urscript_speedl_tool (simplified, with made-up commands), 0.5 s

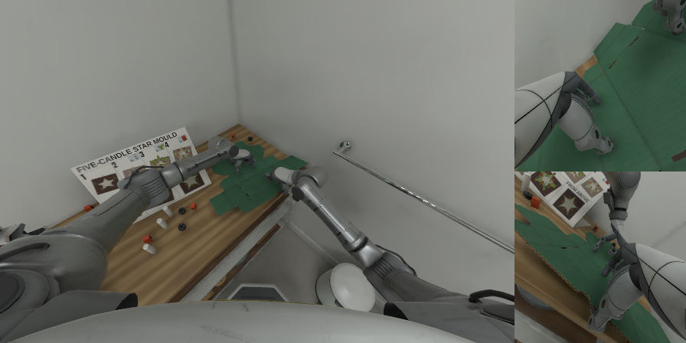R 80 664 453, -17 97 15, -74 -22 63, 36, tips 13 12 122, 17 82 123, 7 47 80, -11 44 72. L -58 713 597, 6 100 -8, -82 0 -57, 48, tips 11 -5 134, 17 -92 135, 7 -47 78, -11 -44 69. Base. Head 2 51. Camera 731, 0 78 63, 100 0 0

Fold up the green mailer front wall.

right: speedl(in_tool([-0.035, 0.164, -0.135, 0.01, 0.00, 0.00]), a=5)
right: rq_move(195)
right: set_thumb([0.003, 0.010, -0.003])
right: set_index([0.000, 0.000, 0.000])
right: set_middle([0.000, 0.000, 0.000])
right: set_ring([0.000, 0.000, 0.000])
left: speedl(in_tool([0.000, 0.000, 0.000, 0.00, 0.00, 0.00]), a=5)
left: rq_move(130)
left: set_thumb([0.000, 0.000, 0.000])
left: set_index([0.000, 0.000, 0.000])
left: set_middle([0.000, 0.000, 0.000])
left: set_ring([0.000, 0.000, 0.000])
set_base([0.000, 0.000, 0.000])
set_head([0.00, 0.00])
